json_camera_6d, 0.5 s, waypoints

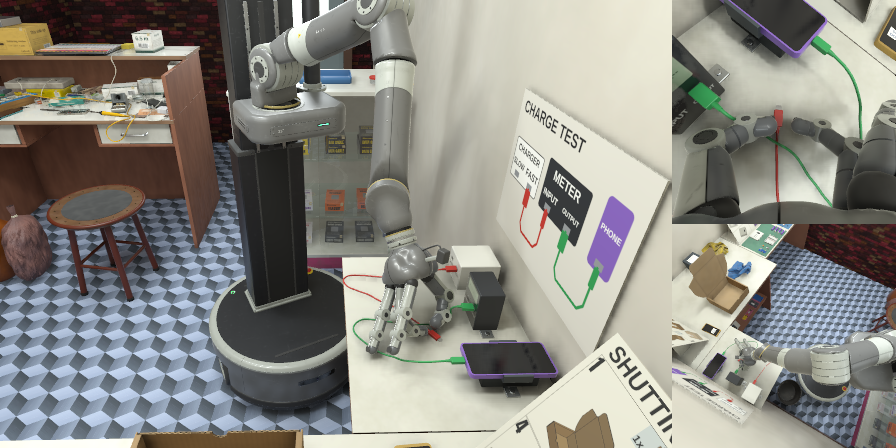R 186 210 866, 29 95 -8, -80 20 -57, 17, tips 0 -21 157, 30 123 159, 0 19 160, -30 124 157. Base. Camera 644, 0 -85 -52
{"arm": {"position": [0.186, 0.210, 0.866], "rotation": [0.524, -0.227, -0.821, -0.800, 0.201, -0.566], "gripper": 0.017, "thumb": [0.000, -0.021, 0.157], "index": [0.030, 0.123, 0.159], "middle": [0.000, 0.019, 0.160], "ring": [-0.030, 0.124, 0.157]}, "base": [0.000, 0.000, 0.000]}

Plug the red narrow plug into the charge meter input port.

{"arm": {"position": [0.189, 0.217, 0.873], "rotation": [0.526, -0.231, -0.818, -0.799, 0.195, -0.569], "gripper": 0.018, "thumb": [0.000, -0.023, 0.159], "index": [0.030, 0.125, 0.156], "middle": [0.000, 0.019, 0.160], "ring": [-0.030, 0.124, 0.158]}, "base": [0.000, 0.000, 0.000]}
